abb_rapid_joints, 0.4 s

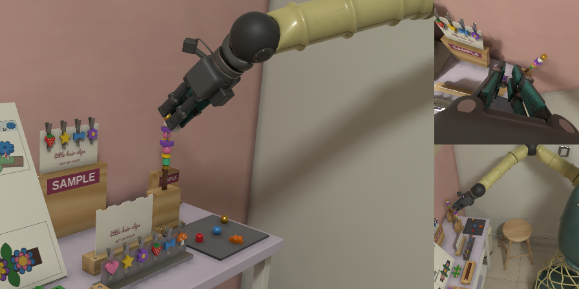R joints 107 9 69 91 60 51 75, 862 238 241, 65 30 -70, 42 -91 0, 16. Torso joints 633. Camera -65 674 435, 84 -49 -24, -48 -87 8
MoveAbsJ [106.8,9.3,69.3,91.5,60.4,50.6,75.3], vmax, fine, tool0;
g_MoveTo 15.8;
Set_torso [632.9];

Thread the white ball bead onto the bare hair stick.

MoveAbsJ [106.6,8.7,69.3,90.8,60.1,50.5,75.5], vmax, fine, tool0;
g_MoveTo 10.3;
